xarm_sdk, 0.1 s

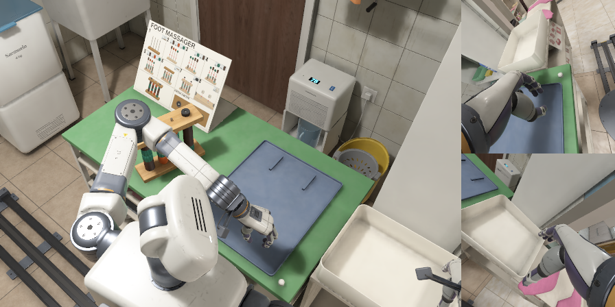R 354 -518 272, 0 0 -100, 100 0 0, 96, tips 15 -12 123, 21 106 124, 4 106 125, -13 107 122, -28 104 102. L 352 -60 106, -1 1 -100, -31 95 1, 28, tips 15 -26 124, 24 -68 125, 6 -69 125, -10 -40 66, -22 -39 60. Base. Camera -203 -269 1186, 57 31 -76, 48 -88 0
right.set_servo_cartesian([354.5, -518.0, 271.9, -179.9, 0.1, 90.0])
right.set_gripper_position(850)
right.move_thumb(14.9, -12.0, 123.1)
right.move_index(21.1, 105.6, 124.2)
right.move_middle(3.9, 106.3, 125.3)
right.move_ring(-12.6, 106.7, 121.6)
right.move_little(-28.1, 104.4, 102.2)
left.set_servo_cartesian([351.9, -59.9, 106.2, 179.5, -0.2, -161.9])
left.set_gripper_position(248)
left.move_thumb(15.2, -25.7, 124.1)
left.move_index(23.5, -68.5, 125.1)
left.move_middle(6.1, -68.9, 125.1)
left.move_ring(-10.2, -40.3, 65.9)
left.move_little(-21.7, -38.7, 59.8)
base.move(0.0, 0.0, 0.0)

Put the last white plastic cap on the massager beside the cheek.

right.set_servo_cartesian([354.3, -517.9, 271.9, -180.0, 0.0, 90.0])
left.set_servo_cartesian([332.8, -111.2, 85.3, 180.0, 0.0, -159.8])
left.set_gripper_position(247)
left.move_thumb(15.2, -25.8, 124.1)
left.move_index(23.6, -68.7, 125.4)
left.move_middle(6.1, -68.7, 125.0)
left.move_ring(-10.3, -40.3, 65.8)
left.move_little(-21.5, -38.7, 59.9)
base.move(0.0, 0.1, 0.0)
